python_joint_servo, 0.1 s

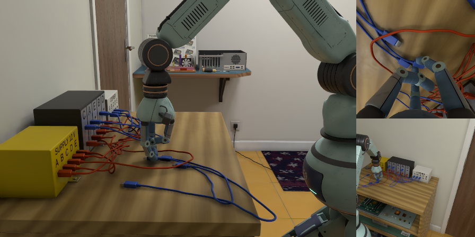R joints -14 26 97 -4 46 25, 481 125 844, 1 0 -100, 99 -15 1, 22, tips 0 28 102, 12 2 148, -16 7 151. Torso joints 184. Base. Camera 405 944 1160, 2 -96 -26, -100 -2 -1
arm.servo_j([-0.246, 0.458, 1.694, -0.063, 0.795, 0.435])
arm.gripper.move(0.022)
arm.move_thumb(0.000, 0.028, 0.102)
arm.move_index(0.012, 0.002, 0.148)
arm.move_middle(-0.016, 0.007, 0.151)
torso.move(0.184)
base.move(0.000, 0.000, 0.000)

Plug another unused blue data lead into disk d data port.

arm.servo_j([-0.226, 0.418, 1.679, -0.066, 0.835, 0.463])
arm.gripper.move(0.007)
arm.move_index(-0.001, 0.002, 0.143)
arm.move_middle(-0.004, 0.003, 0.147)
